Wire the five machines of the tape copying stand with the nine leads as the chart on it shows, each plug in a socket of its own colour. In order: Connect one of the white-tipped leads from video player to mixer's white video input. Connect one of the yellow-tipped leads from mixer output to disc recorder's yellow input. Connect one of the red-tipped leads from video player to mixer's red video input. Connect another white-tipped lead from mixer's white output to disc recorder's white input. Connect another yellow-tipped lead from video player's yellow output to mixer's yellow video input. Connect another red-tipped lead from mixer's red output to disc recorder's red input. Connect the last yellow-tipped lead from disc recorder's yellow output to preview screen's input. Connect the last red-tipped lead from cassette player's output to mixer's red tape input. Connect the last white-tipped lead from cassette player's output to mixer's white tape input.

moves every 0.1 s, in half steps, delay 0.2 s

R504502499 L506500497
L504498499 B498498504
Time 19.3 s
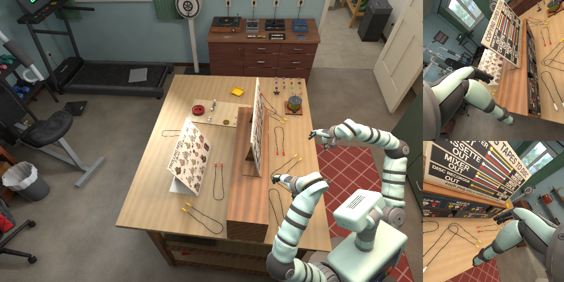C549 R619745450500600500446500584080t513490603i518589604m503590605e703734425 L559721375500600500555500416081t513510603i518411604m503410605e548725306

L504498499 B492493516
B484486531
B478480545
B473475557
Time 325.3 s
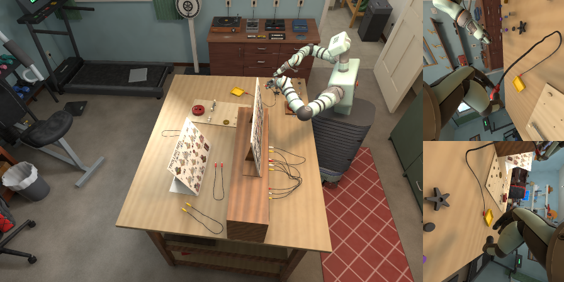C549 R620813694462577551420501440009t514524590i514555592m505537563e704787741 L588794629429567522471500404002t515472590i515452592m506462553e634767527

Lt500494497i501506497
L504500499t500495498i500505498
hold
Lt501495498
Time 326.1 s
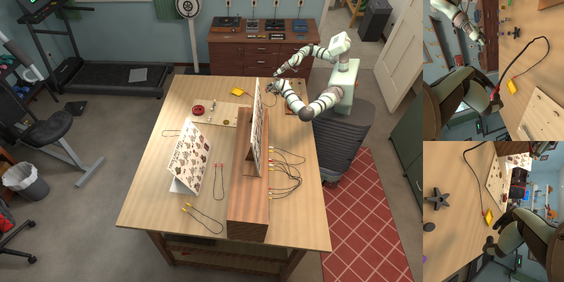C549 R620813694462577551420501440009t514524590i514555592m505537563e704787741 L588798627433571520471500404003t515472591i515452592m506462553e636767525

R506500500 L507498499
hold
hold
hold
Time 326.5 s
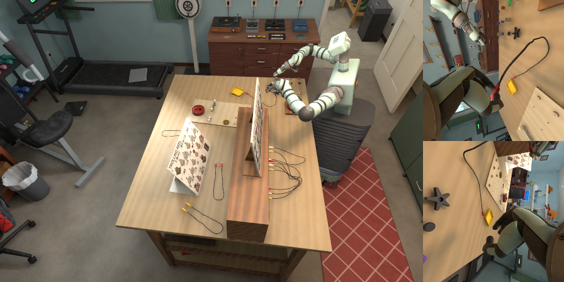C549 R620813694462577551420501440009t514524590i514555592m505537563e704787741 L589798627433571520471500404003t515472591i515452592m506462553e636767525

R514498503501498501500 L511500503500502500500
R524492507501492501500 L524500507500504500500
R538484516501486501500 L541498516500508500500
R554476523503482503500 L554496523500512500500
R566470530503478503500 L556498526500512500500
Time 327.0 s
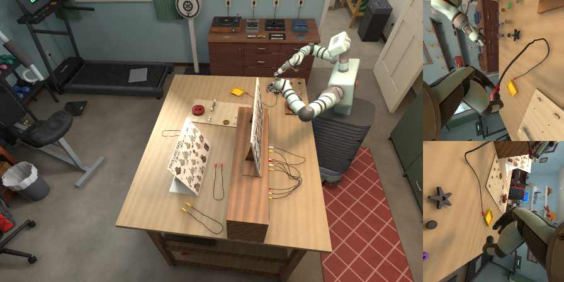C549 R622812695460576551421501438009t514524590i514555592m505537563e707787742 L591798628433571521469500405003t515472591i515452592m506462553e636767525

R575468533503474503500 L552498525500510500500
R579466535501472504500 L537500517500508500500
R577466536501472504500 L523500509
R568468532503474503500
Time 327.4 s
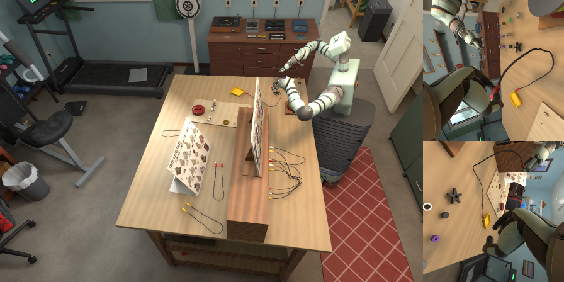C549 R635806701450574545433500426009t514524590i514555592m505537563e724782751 L602797633435571527461500408003t515472591i515452592m506462553e634768527

R558472527503480503500
R541482522500486503500
R525488514500490503500
R514494509
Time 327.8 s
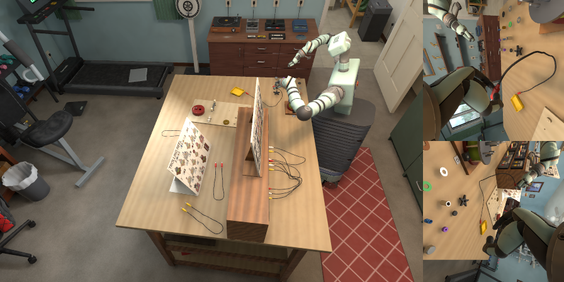C549 R649799707440572536448501414009t514524590i514555592m505537563e748772754 L604797634436571528460499409003t515472591i515452592m506462553e633768527

hold
hold
hold
hold
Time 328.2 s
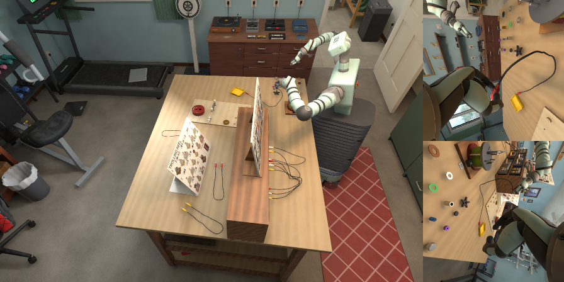C549 R652797709438571534452500412009t514524590i514555592m505537563e754769753 L604797634436571528460500409003t515472591i515452592m506462553e633768527

hold
R506500503
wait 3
B500501505
B501506519
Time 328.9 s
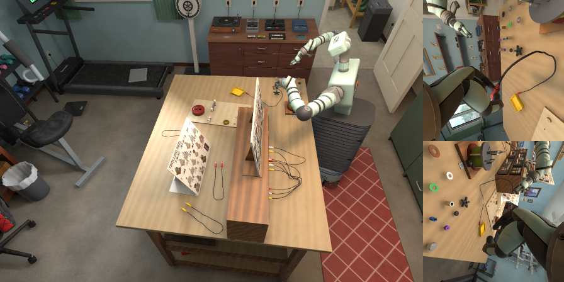C549 R652797709438571534452500412009t514524590i514555592m505537563e754769753 L604797634436571528460500409003t515472591i515452592m506462553e633768527

B501511536
B502514547
L502500487 B503514547
B502511537
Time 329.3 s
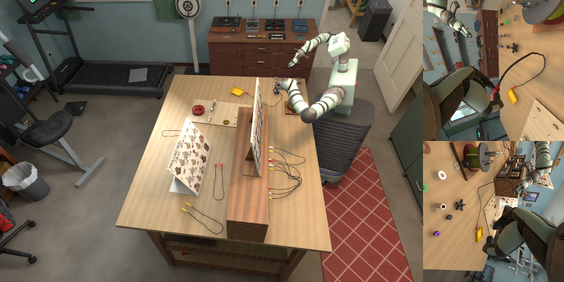C549 R644798701436571529459500409009t514524590i514555592m505537563e745769752 L602797623434571523467499406003t515472591i515452592m506462553e638768519

B501506519
hold
hold
hold
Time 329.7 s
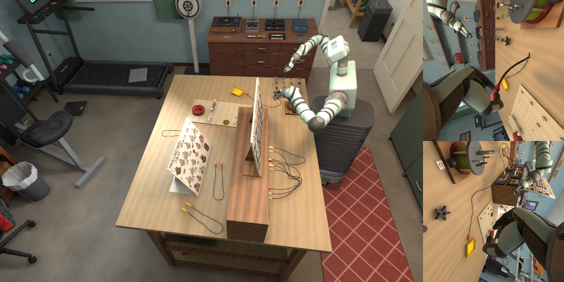C549 R634797686434571524467501405009t514524590i514555592m505537563e728769748 L599798605432571517475500403003t515472591i515452592m506462553e646768504

hold
hold
hold
hold
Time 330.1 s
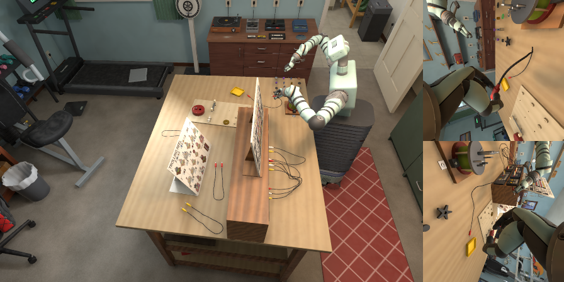C549 R634797688434571523467500406009t514524590i514555592m505537563e728769748 L599797606432571517475499403003t515472591i515452592m506462553e646768505

hold
R494508497500502500500 L506502500500500500500
R482514493499506499500
R462520490499512499500
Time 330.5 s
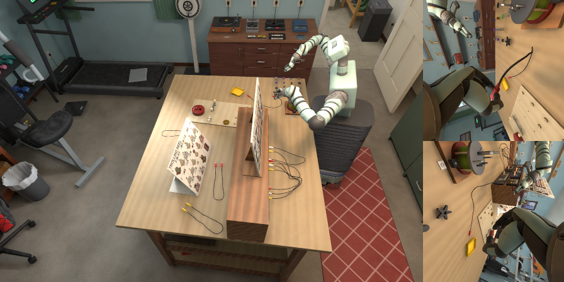C549 R634797688434571523467500406009t514524590i514555592m505537563e728769748 L599797606432571517475499403003t515472591i515452592m506462553e646768505

R444526488499516496500
R429532485499520496500
R421536482499522496500
R418538479499524496500
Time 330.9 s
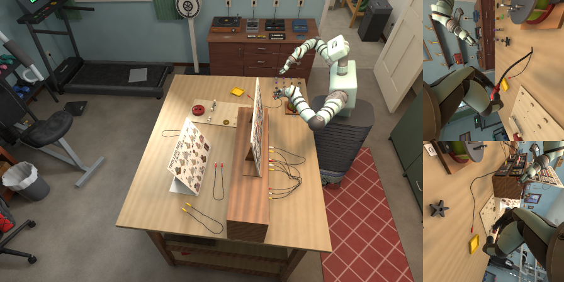C549 R623803686438573529458500409009t514524590i514555592m505537563e716776747 L600798606432572517475499403003t515472591i515452592m506462553e646768505

R418540479497524497500 Lt499495498i501505497
R417540481496524496500
R418538482496524496500 L504500499
R420538481497524497500
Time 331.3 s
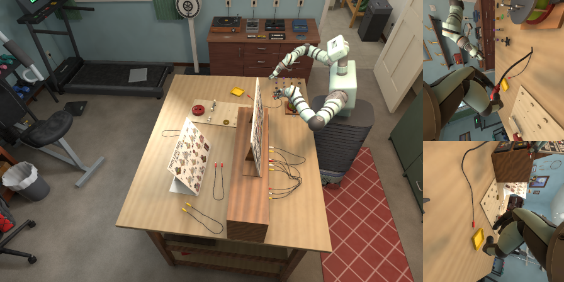C549 R604812683448577537442501418009t514524590i514555592m505537563e696785739 L599798606432572517475499403003t515472591i515452592m506462553e646768505

R418538482496524499500
R418540482496522499500
R421540482496522499500
R429542482496522499500
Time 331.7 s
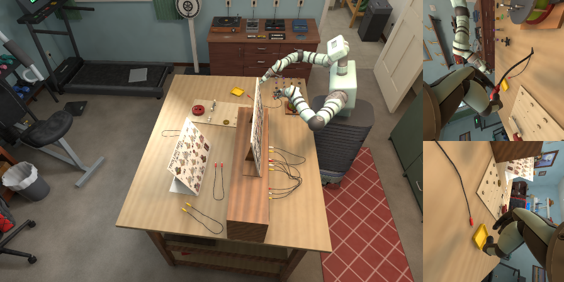C549 R585820679458580544429501430009t514524590i514555592m505537563e680791726 L599798606432572517475499403003t514472591i515452592m506462553e646768505

R441544485496518499500
R459548490497514500500
R477552494499508501500
R493552499500504500500
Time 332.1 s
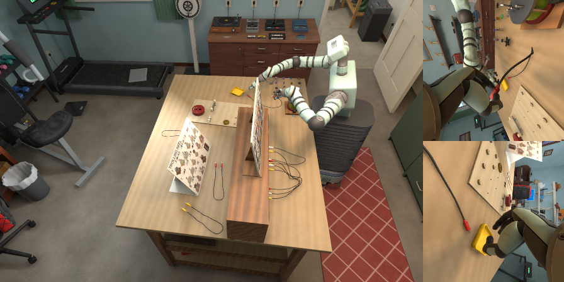C549 R569830676467582547419501442009t514524590i514555592m505537563e669795710 L599798606432572517475499403003t514472591i515452592m506462553e646768505

R504546499
R510534499
R511522497499498501500
hold
